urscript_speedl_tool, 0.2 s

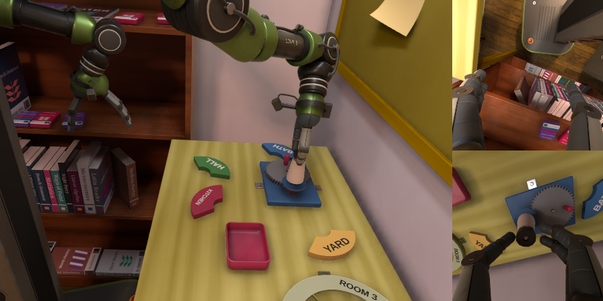R 206 406 687, 0 100 1, 17 -1 98, 39, tips 0 -29 145, 12 27 146, -12 27 146. L -311 426 809, 9 100 3, -95 10 -28, 126, tips 0 75 145, 12 -74 147, -12 -74 147. Camera 1339, 4 51 86, 100 -7 0

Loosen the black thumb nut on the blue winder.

speedl(in_tool([0.003, -0.003, -0.001, 0.02, -0.02, 2.08]), a=5) # right
rq_move(177) # right
set_thumb([0.000, 0.000, 0.000]) # right
set_index([0.000, 0.000, 0.000]) # right
set_middle([0.000, 0.000, 0.000]) # right
speedl(in_tool([0.000, 0.000, 0.000, 0.00, 0.00, 0.00]), a=5) # left
rq_move(0) # left
set_thumb([0.000, 0.000, 0.000]) # left
set_index([0.000, 0.000, 0.000]) # left
set_middle([0.000, 0.000, 0.000]) # left
